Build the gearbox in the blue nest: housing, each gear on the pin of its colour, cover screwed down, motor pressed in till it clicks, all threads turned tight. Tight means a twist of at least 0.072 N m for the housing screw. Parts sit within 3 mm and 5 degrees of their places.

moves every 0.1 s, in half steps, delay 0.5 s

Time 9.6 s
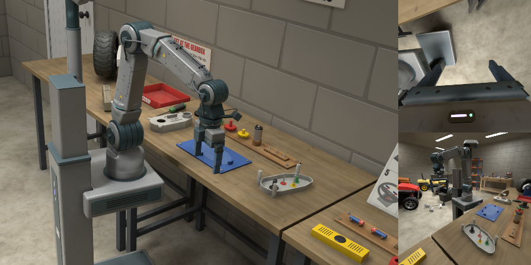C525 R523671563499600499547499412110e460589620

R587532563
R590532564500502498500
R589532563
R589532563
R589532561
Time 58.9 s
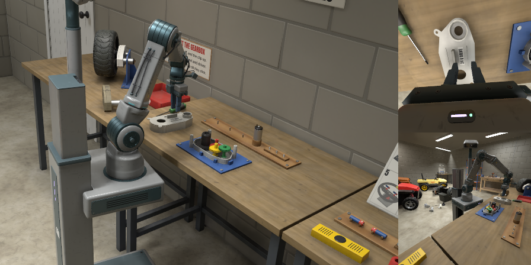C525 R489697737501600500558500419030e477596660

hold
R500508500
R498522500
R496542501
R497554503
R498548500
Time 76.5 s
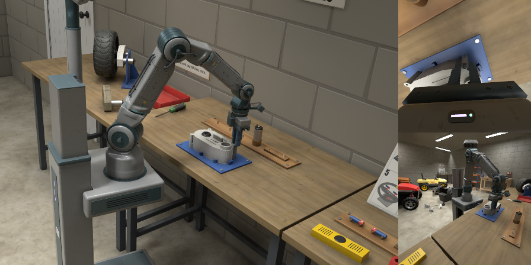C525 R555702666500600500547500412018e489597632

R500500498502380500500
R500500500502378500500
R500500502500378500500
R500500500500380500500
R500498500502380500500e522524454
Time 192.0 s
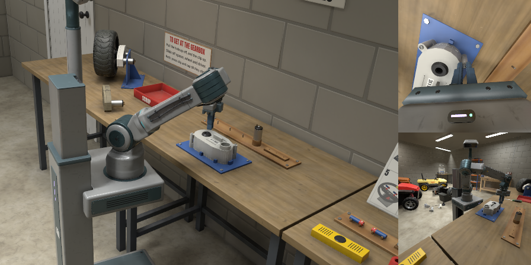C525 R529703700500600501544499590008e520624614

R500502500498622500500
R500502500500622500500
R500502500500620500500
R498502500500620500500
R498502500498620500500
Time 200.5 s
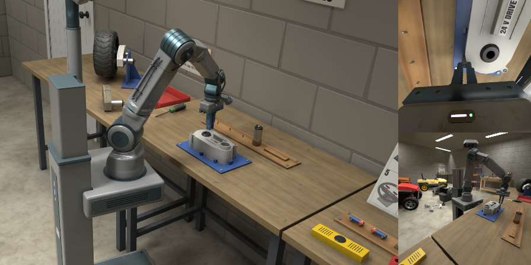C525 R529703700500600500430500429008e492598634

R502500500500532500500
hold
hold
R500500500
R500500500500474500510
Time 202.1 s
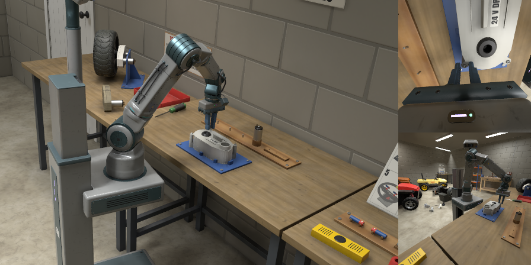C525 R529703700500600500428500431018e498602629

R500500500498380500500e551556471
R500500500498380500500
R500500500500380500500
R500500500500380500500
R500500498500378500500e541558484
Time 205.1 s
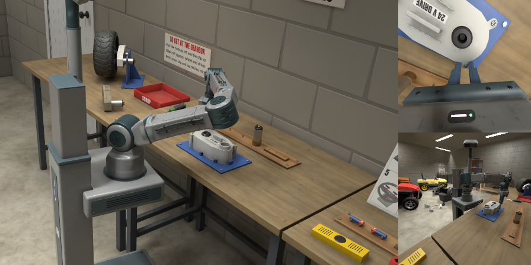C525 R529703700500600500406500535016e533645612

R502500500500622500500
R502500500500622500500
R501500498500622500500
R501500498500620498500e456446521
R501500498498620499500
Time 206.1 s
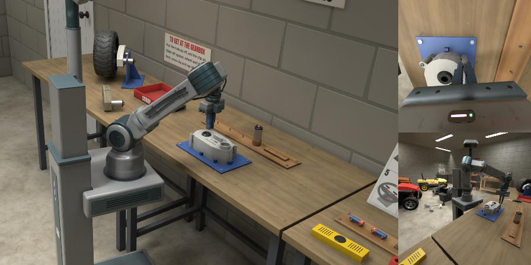C525 R529703701500600501577500564007e516618616

R500500498498620500500
R500500500500620500500
R500500500500620500500
R500500500500620500500
R500500500500620500500e475484525
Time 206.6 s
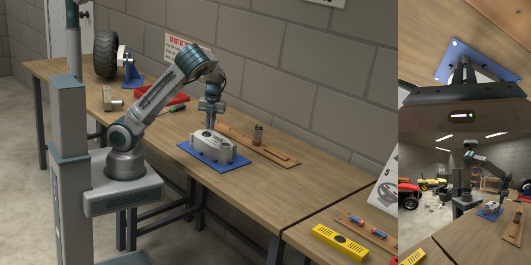C525 R529703701500600501594500465007e504606624

R498500500500620500500e488492511
R500500500500622500500e500500502
R500500500500622500500e500502500
R500500500500622500500e502502500
R500500500500622500500e495498505
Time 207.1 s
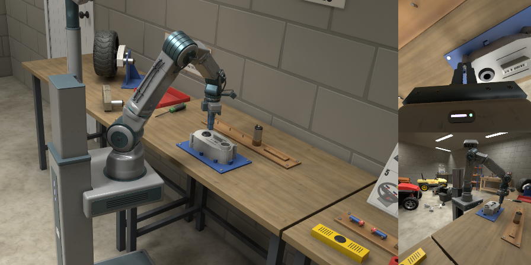C525 R529703700500600500517500401007e493599633

R500500500500622500500e495496505
R500500500500622500500
R500500500500614500500
R500500500500574500500
R500500500500532500500
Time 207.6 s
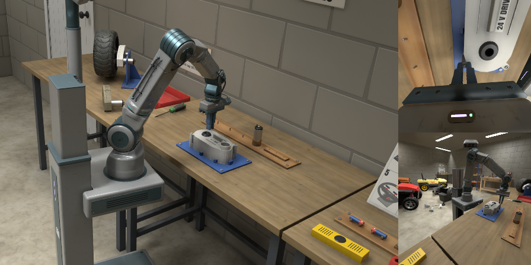C525 R529703700500600500423500436007e492598634

hold
hold
R500500500500500500511
hold
hold
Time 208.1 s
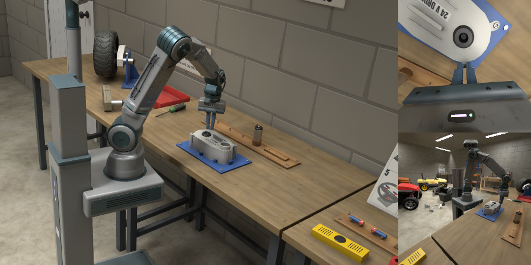C525 R529703700500600500403500523007e489596638

hold
hold
hold
R500488500
R502472500
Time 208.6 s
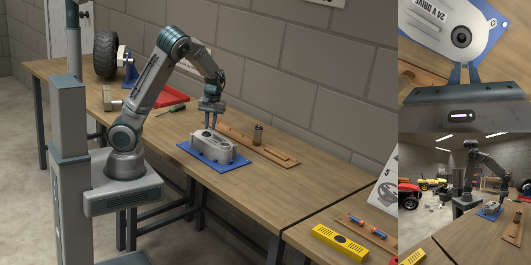C525 R529703700500600500403500526018e488596638

R506450499500494500500
R515436501500484500538
R529440499500472500500
R543458500500460500500
R559482498500448500500
R570498499500438500500
R576506498500432500500
R576506498500432500500e569544489
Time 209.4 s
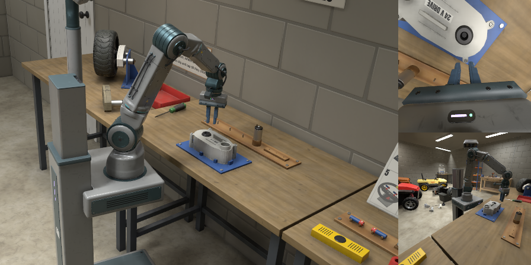C525 R530694700500600500402500522023e485594636

R576506498500432500500
R574506498500430500500
R576508498500430498500
R576508498500432498500
R574506500500432500500
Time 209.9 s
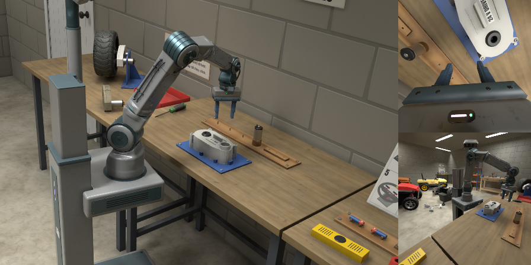C525 R545689700500600500403500476056e497601632

R574506498500432500500
R569506497500436500500
R559506498500444498500
R543504500501458498500
R529502499502474500500
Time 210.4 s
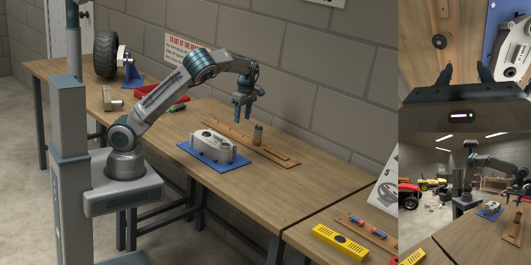C525 R564691700500600500433500425056e513613630

R512500499500488500500
R504502501
hold
R500500500
hold
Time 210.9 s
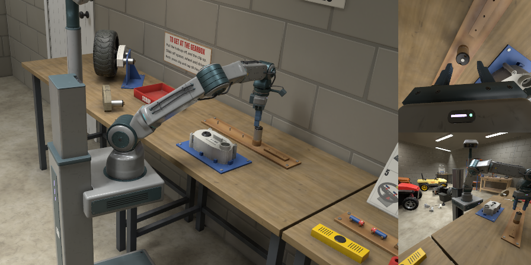C525 R580693699500600500478500402056e524625631

R500504500
R497514503
R497530503
R497548503
R499552502
R500542502
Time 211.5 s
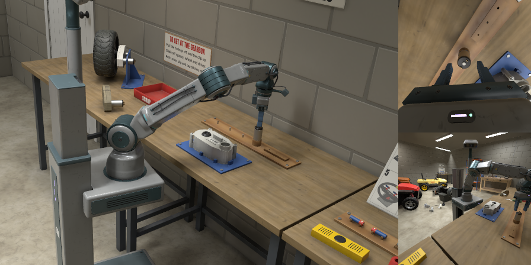C525 R581693699500600500483500401056e525627631

R500524500
hold
hold
hold
R500500500500500500460
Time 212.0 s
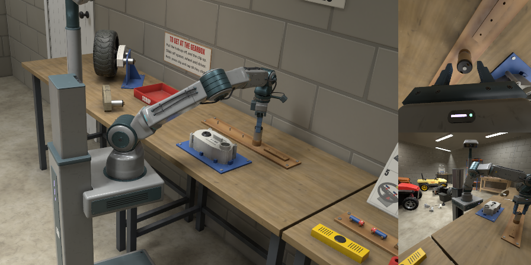C525 R581701700500600500483500401056e527629631

R500500500500500500460
R500500500500500500460
R500500500500500500490
R500500500500500500490
R500500500500500500490
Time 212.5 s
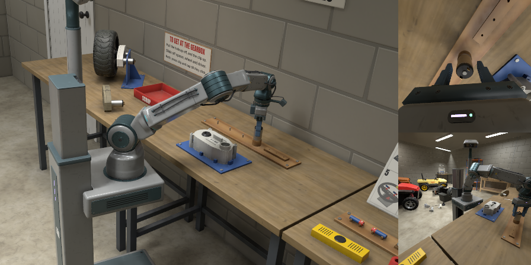C525 R581704700500600500483500401056e527630631

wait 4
R500488500
R500472500
R494450493
R486436483
R471438464
R456450447e454446454
R446464431
R438468423
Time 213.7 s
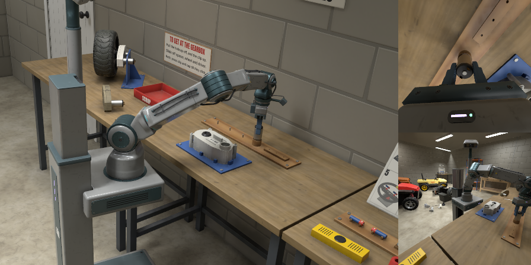C525 R581702700500600500483500401035e527630631

R434472417500502500500
R432472416
R432478416
R432484418
R437492421499502502500
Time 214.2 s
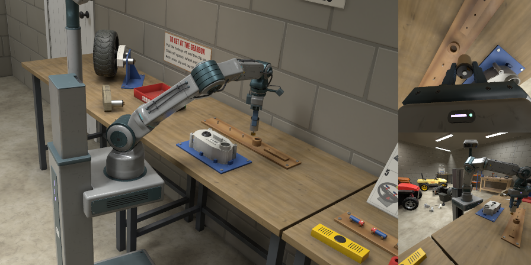C525 R573689690500600500483500401035e517618622

R443498427
R458502444
R473502463
R488500484
R495500495
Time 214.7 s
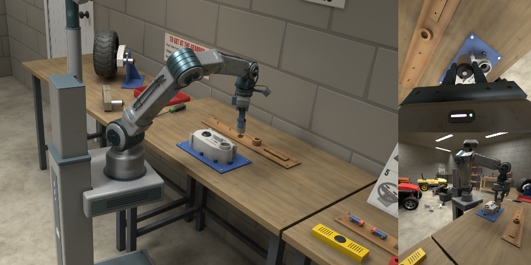C525 R556684669501600501482501402035e497606606

hold
hold
hold
R490504502
R478512503500502500500
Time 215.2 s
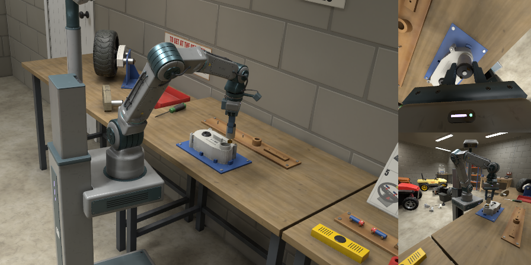C525 R547684657500600500482500402035e484602599

R478528503
R486540503
R496542501
R498534500
R500526500
R500522500
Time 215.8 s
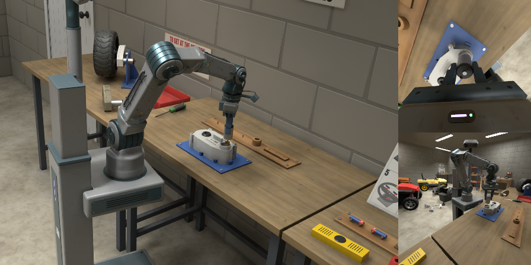C525 R544686657500600500481500402035e483601599

R500514500
hold
hold
R500506500
R500510500
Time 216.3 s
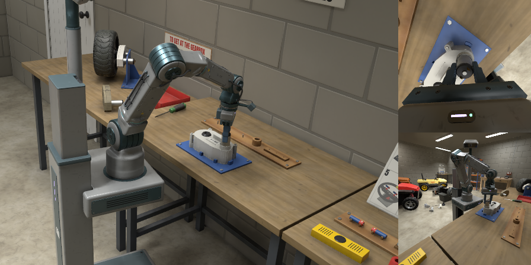C525 R543695658500600500481500402035e485602600

R500516500
R500522500
R502526500
R502530500
hold
hold
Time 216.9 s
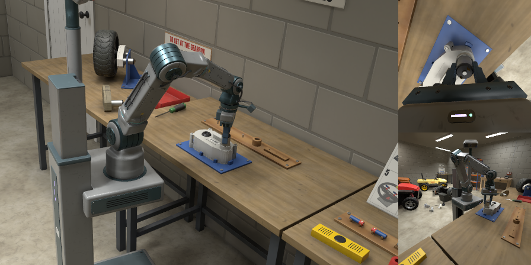C525 R543696658500600500481500402035e486602600

R500520500
R500514500
R500506500
R500498500e501504494
R500492500
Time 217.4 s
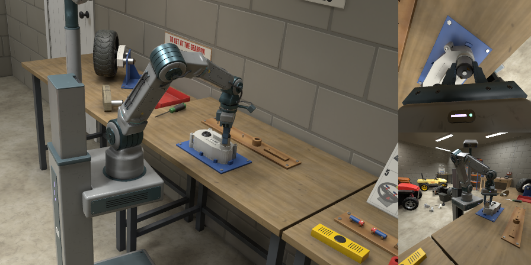C525 R543696658500600500481500402035e487602600

R500488500
hold
hold
hold
R500498500502496501500
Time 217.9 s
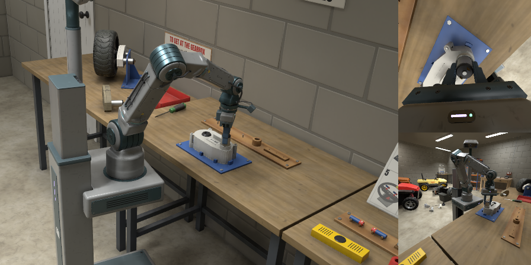C525 R543696658500600500481500402035e486603599

R500500502502494501500
R500502502
R500502500
R500500500
hold
hold
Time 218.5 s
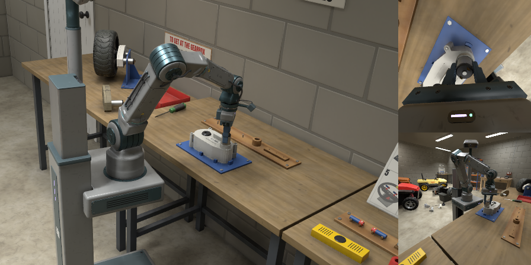C525 R543695658500600499482499402035e486603599

R500500500500500500521
hold
hold
hold
R498498500
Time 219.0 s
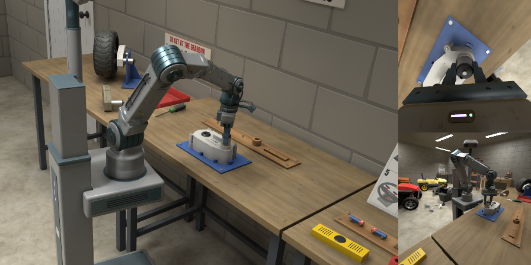C525 R544696658500600500483500401035e487603599

R498488500
R500476500
R500452500
R500430500
R498416500
R498420500e475488500
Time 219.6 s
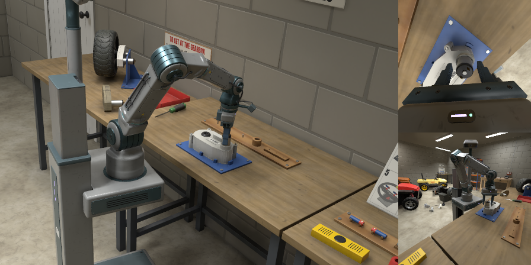C525 R543695658500600500483500401056e487603599

R500440500
R502462500
R500482500
hold
hold
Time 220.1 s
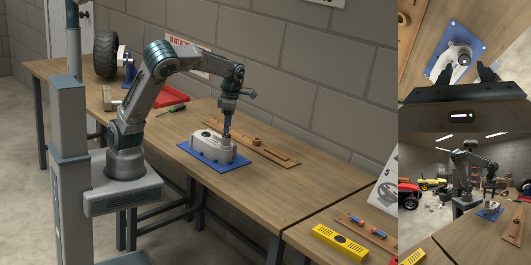C525 R543680658500600500483500401056e481600600

hold
hold
hold
hold
hold
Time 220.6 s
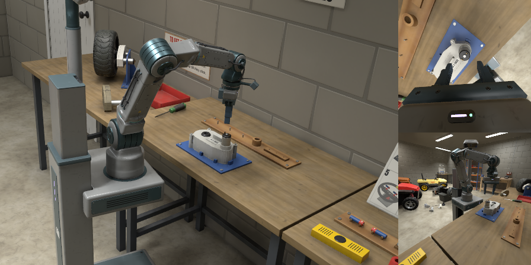C525 R543673658500600500483500401056e478599600

hold
hold
hold
hold
hold
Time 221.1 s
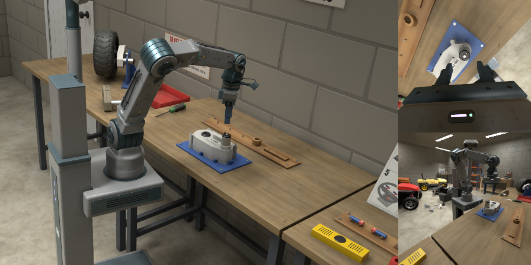C525 R543673658500600500483500401056e478599600

hold
hold
hold
hold
hold
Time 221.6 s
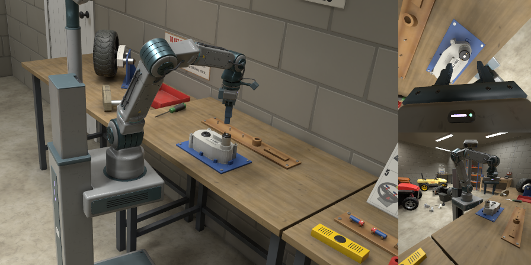C525 R543673658500600500483500401056e479599600

done
